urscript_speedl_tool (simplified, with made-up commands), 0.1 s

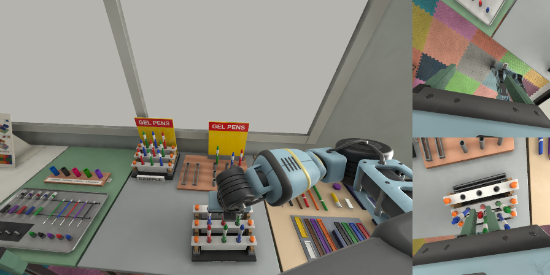R 61 494 272, 0 96 28, 100 1 -1, 22. L -447 412 89, -1 100 0, 96 1 27, 110. Base. Head -16 36. Camera 648, 0 59 81, 100 0 0

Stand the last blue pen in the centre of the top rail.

right: speedl(in_tool([0.063, 0.009, -0.058, 0.00, 0.00, 0.00]), a=5)
right: rq_move(197)
left: speedl(in_tool([0.000, 0.000, 0.000, 0.00, 0.00, 0.00]), a=5)
left: rq_move(0)
set_base([0.000, 0.000, 0.00])
set_head([0.00, 0.00])
